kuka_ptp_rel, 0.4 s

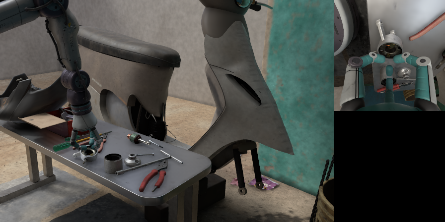R joints 5 60 112 0 18, 430 -34 498, 15 -1 -99, 91 -39 14, 19, tips 0 -16 112, 14 8 111, -14 8 111. Torso joints 369. Camera -156 -843 932, 73 61 -30, 65 -76 1

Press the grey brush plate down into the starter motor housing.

PTP_REL {A1 -0.74, A2 -0.69, A3 -1.47, A4 4.29, A5 -11.75}
GRIP(19.0)
